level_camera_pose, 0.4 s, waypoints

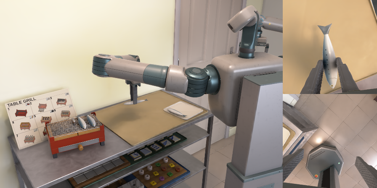R 662 504 1598, 0 100 0, 93 0 -36, 128. L -55 719 1543, 1 100 0, 38 0 -93, 32. Base. Camera 873, 0 40 92, 100 1 0
R665626649500600500593500464128 L486680636501600500538500407032 B500500500

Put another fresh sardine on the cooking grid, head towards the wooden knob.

L459673617500600500579500439030
